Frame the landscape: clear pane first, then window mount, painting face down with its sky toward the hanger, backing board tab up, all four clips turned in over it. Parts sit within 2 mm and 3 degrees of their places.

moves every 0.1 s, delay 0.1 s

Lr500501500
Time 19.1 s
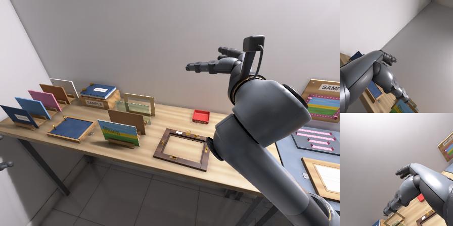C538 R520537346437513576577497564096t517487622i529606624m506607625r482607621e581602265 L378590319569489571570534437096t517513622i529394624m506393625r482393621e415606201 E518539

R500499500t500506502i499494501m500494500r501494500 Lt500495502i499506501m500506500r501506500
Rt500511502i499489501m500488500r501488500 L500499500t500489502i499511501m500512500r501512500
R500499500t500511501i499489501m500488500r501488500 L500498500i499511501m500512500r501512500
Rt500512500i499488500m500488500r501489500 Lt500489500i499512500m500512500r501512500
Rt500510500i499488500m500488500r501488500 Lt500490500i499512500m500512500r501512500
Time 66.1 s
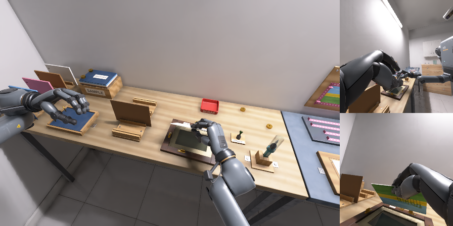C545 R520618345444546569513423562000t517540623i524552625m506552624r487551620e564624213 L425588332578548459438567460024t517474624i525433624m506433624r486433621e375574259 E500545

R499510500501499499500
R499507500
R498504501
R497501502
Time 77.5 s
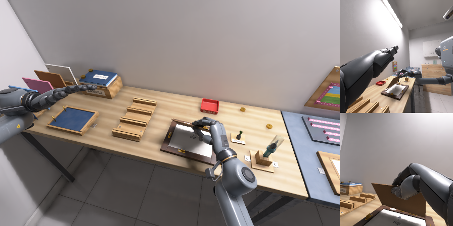C545 R521615345441541569524427564000t518540623i524554625m506552624r487550621e553625211 L425588332578548459438567460026t561399576i533360600m506353607r479360602e375574259 E500545

Lt489527512i493570528m500585505r507571512
Lt477540508i492579515m500594471r508595478
Lt468544498m500565452r506574452
Lt473533494i498527496r502532453
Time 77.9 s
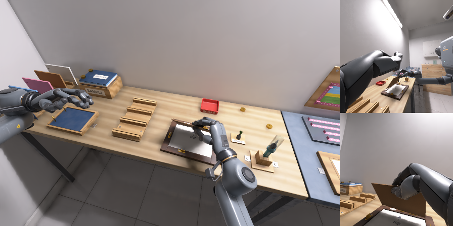C545 R521615345441541569524427564000t518540623i524554625m506552624r487550621e553625211 L425588332578548459438567460000t546430588i525433628m506446602r486446604e375574259 E500545

Lt485518496i499508498
Lt490504493i500501500m500501495r500500493
R500500500501500500500 Lt495502497i500502500
R499502500503499497500 Lt498501499i500502500
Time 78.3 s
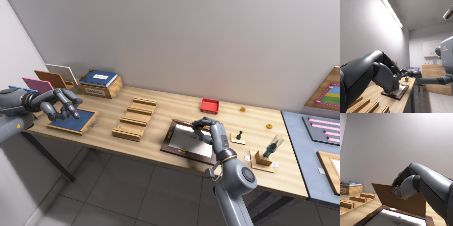C545 R521615345441541570524426564000t518540623i524554625m506552624r487550621e552625211 L425588332578548459438567460000t525455583i524450625m506456576r487460568e375574259 E500545

R499505500504498494500 Lt499501499i500503499
R499506499504498493500e498500501 Lt499500498
R499506499504498493500e500501501
R498506500505498493500e500501502
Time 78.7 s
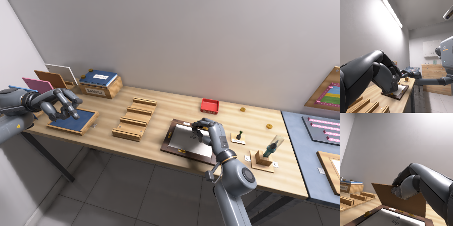C545 R520617345443542571516421560000t518540623i524554625m506552624r487550621e550625211 L425588332578548459438567460000t524456581i524452624m506456575r487460567e375574259 E500545

R498506500505498494500e501500502
R499507500503498496500
R500509500
R499506501e500501501
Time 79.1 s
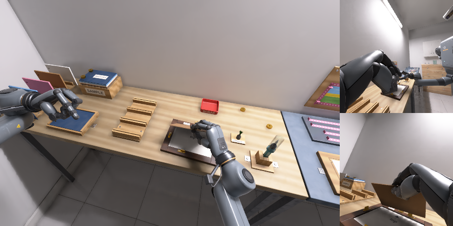C545 R520620345444542571508417555000t518540623i524554625m506552624r487550621e550625212 L425588332578548459438567460000t524456580i524452624m506456575r487460567e375574259 E500545

R498503501e503501501
R497501502
R497501502 L502501501500500501500
R500502500500500502500 L511506505502500503500
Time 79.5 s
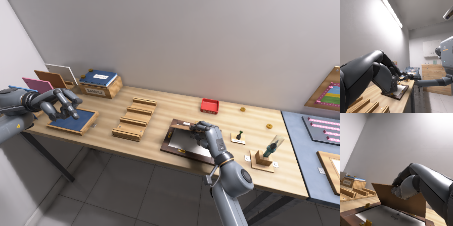C545 R519621346444542571508417556000t518540623i524554625m506552624r487550621e550625213 L425588332578548459437567460000t524456580i524452624m506456575r487460567e375574259 E500545

R503505499501501504500t503527487i498482491m500494497r500495497 L521512510505500504500
R505506500502500506500e491499499 L532518516507499506500
R505506501502500506500e497500501 L540522520509498507500
R505504503501500504500r500497498e501501503 L543524522510498508500
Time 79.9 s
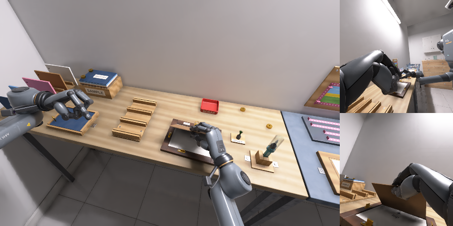C545 R520623346442537572514417554000t517540623i524554625m506552624r487549620e547625212 L436594338574557464433565465000t524456580i524452624m506456575r487460567e378577265 E500545

R503502503t502521491i499486494m500495498r500498499e504501503 L544525522510498508500
Rt501507497i500495498m500498499r500499499e506501502 L544525522510498508500
Rt500499500i500501500m500501500r500499500 L544525522510498509500
R500500501t500499500i500501500r500501500 L544525523510498509500
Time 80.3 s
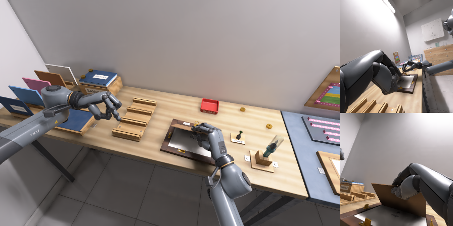C545 R521623346441535572516417553000t518539623i524555625m506553624r487550620e549625213 L455606348567570475426561473000t524456580i524452624m506456575r487460567e386582274 E500545

Rt500499500i500502500m500502500r500502500 L544525523510498508500
Rt500498500i500502500m500503500r500502500 L543525522510497508500
R500500499500500499500t500494500i501506500m500507500r499507500 L542524520510497508500
R498502495498500496500t499490500i501509500m500510500r499513500e513498495 L536521518509498507500
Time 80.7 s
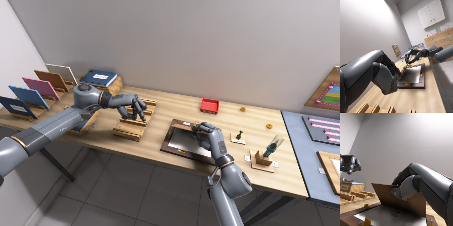C545 R521623346441536572515417554003t518537623i524557625m506555624r487552620e549625213 L474617358558581487419555480000t524456580i524452624m506456575r487460567e395585283 E500545

R496505491494500492500t499492500i501507500e522497491 L529517514507498506500
R494508488492500488500e526496490 L521512510505498504500
R492509487492500486500r500503501 L514507506503499503500
R492511488491500486500 L506503503
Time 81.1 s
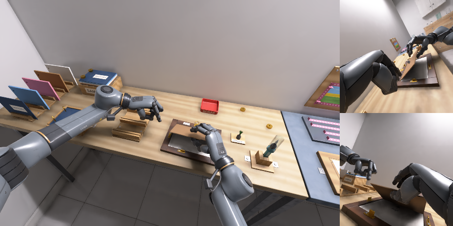C545 R519627342447550569504421561020t517528623i525565625m506564624r486564620e560623209 L485624364552586496415550483000t524456580i524452624m506456575r487460567e402586288 E500545

R494514491491500486500 L501501501
R495514494492500487500
R497513496493500489500
R497511495495500492500
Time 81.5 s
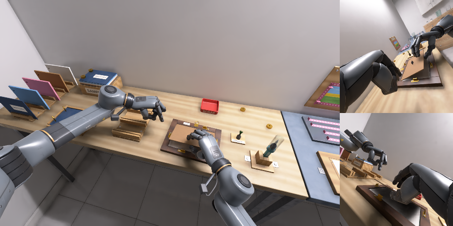C545 R517633339460568561489430570021t517527623i525565625m506565624r486565621e579620214 L486624364551586496415549483000t524456580i524452624m506456575r487460567e402586288 E500545

R497506493497500496500t500499500i500502500m500503500r500502500
R497496493
R498488493
R498480495
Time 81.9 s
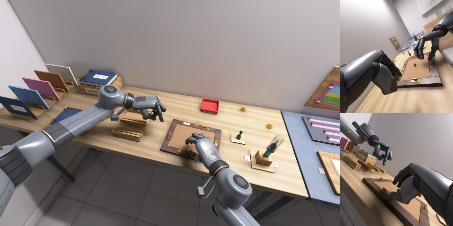C545 R516634336464572559486433573024t517527623i525566625m506567624r486567621e584618215 L486624364551586496415550483000t524456580i524452624m506456575r487460567e402586288 E500545

R498475497
R499479498
R499485498
hold
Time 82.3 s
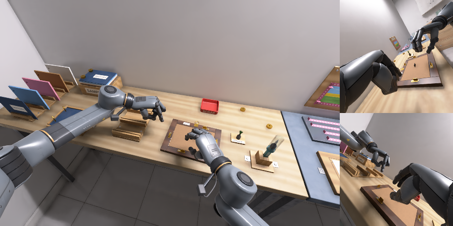C545 R516625334464572559485433573024t516526623i525567625m506567624r486567621e591615218 L486624364551586496415549483000t524456580i524452624m506456575r487460567e402586288 E500545

R500498500
R500499500
hold
R500500500
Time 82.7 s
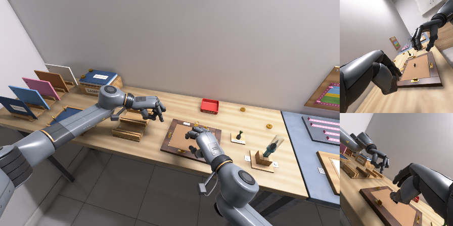C545 R515624334464572559485433573024t516526623i525567625m506567624r486567621e591614218 L486624364551586496415549483000t524456580i524452624m506456575r487460567e402586288 E500545

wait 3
Rt505502501i500505501m500500501
Rt528515498i502519501m500514504r500505501
Rt547533486i505547493m500539503r498527502
Rt547550469i507566475m500568489r495555493
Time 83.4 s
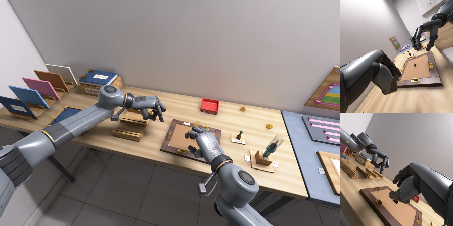C545 R515624334464572559485433573027t533533624i526578626m506575627r485570622e591614219 L486624364551586496415549483000t524456580i524452624m506456575r487460567e402586288 E500545

Rt523558457i506553474m500564480r494566478
Rt498548463i503527482m500546475r495547478
Ri501508492
Rt494509493i500499502m500507493
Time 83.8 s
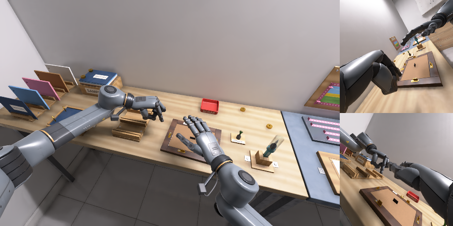C545 R515624334464572559485433573031t568595579i533638602m506647608r479638604e591614219 L486624364551586496415549483000t524456580i524452624m506456575r487460567e402586288 E500545

Rt495495505i497478517m500480514r501495504
Rt492480512i494445527m500432519r504456518
Rt481467512i492423521m500402489r508413501
Rt470456503i493433507m500418460r507411465
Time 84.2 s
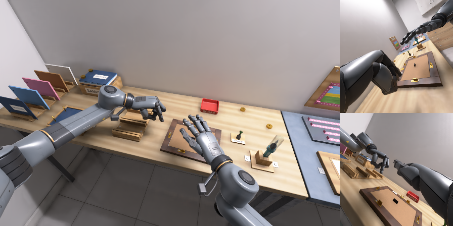C545 R515624334464572559485433573000t558590584i529605624m506607625r481615616e591614219 L486624364551586496415549483000t524456580i524452624m506456575r487460567e402586288 E500545

Rt470461495i496460498m500458456r504444448
Rt480476494i499485497r501483461
Ri500498500m500497493
Rt492495496i500503501m500500495r500500496
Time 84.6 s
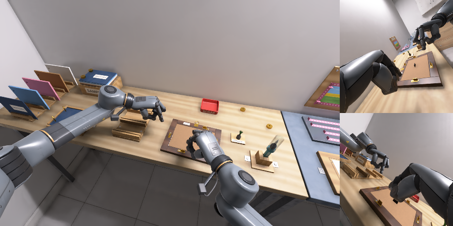C545 R515624334464572559485433573000t535549587i523543622m506544580r487540569e591614218 L486624364551586496415549483000t524456580i524452624m506456575r487460567e402586288 E500545

R498502499498501499500t492496495i500503501m500500496 L507502499
R496506498495504497500t492496496 L519505497500500502500
R494511498493506496500t492496496i500505502 L532509495500501503500
R492514497491508495500i501509504e495506515 L542511493500501503500
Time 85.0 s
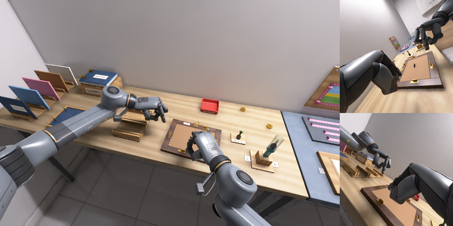C545 R514626334468576556487437577000t535547586i523537619m506544576r487541567e591615221 L492626363549587496414548483000t524456580i524452624m506456575r487460567e406587290 E500545

R491514497490508495500t493496495i501509504 L547513492499500504500
R492512497491507496500t493496496 L548514492499500504500
R493509497493505497500t493496495i501510504 L544513493500500504500
R495507498495504497500t493495496 L535513494500500503500
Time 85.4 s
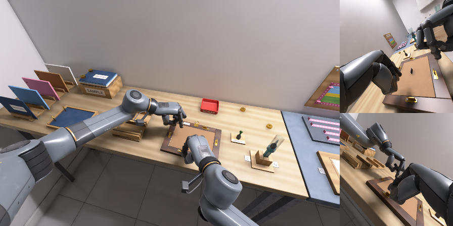C545 R511631332478584550492448585000t535546586i523535618m506543575r487541567e588618226 L510631360545589494412543483000t524456580i524452624m506456575r487460567e413588294 E500545

R497504499496503498500i500505502 L523515496500500502500
Rt498499498i500502501 L511518498
Rt498501498 L503517500
Rt498502499i500499500 L500514500
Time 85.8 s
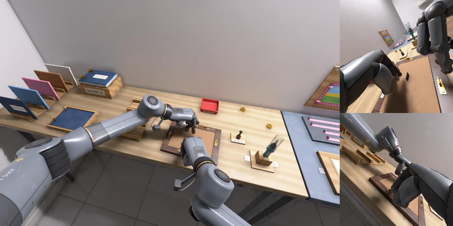C545 R510633332482587545494453588000t527541581i523547623m506543575r487541567e585619228 L521639358542591494410540483000t524456580i524452624m506456575r487460567e423591296 E500545

Rt497502499 L499510500
L499509499
Ri500501500 L500512499
L500515500
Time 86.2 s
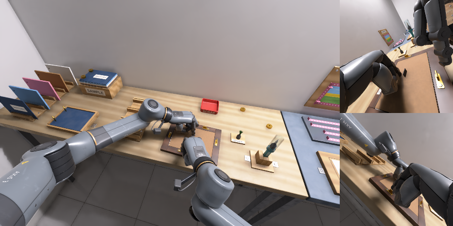C544 R510633332482587546494453588000t524543581i523546623m506543575r487541567e585619228 L521642359543590495411541483000t524456580i524451624m506456575r487460567e424592296 E500545

Rt500501500 L500516500i500502499
hold
L500516500i500503499
Li500502500
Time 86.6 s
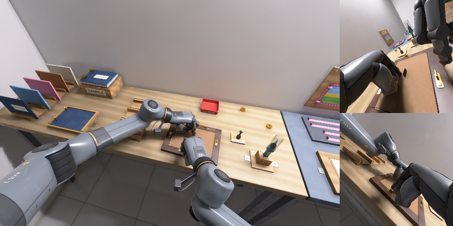C544 R510633332482587546494453588000t524544581i524547623m506543575r487541567e585620229 L521642360544590495411542484000t523456580i524451624m506456575r487460567e424592297 E500545

hold
Li500504499
hold
R502502504
R503502505 Li500505498
